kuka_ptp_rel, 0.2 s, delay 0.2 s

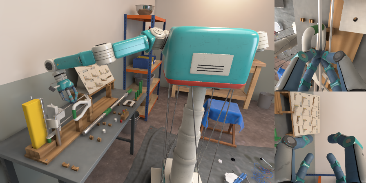R joints 78 34 -94 121 121 23 -2, 306 126 389, 3 100 -3, 71 0 70, 42, tips 0 -28 123, 28 0 123, 0 28 123, -28 0 123. L joints -59 55 47 55 86 -99 -131, -162 710 193, -8 -40 -91, -60 75 -28, 2, tips 0 7 123, 8 0 123, 0 -8 123, -9 0 123. Torso joints 564. Base. Camera -920 295 584, 93 7 -37, 9 -99 4

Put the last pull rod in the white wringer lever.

R: GRIP(42.1)
L: PTP_REL {A1 0.53, A2 -0.07, A3 -0.44, A4 -0.49, A5 -0.25, A6 0.33, A7 -0.24}
L: GRIP(0.0)
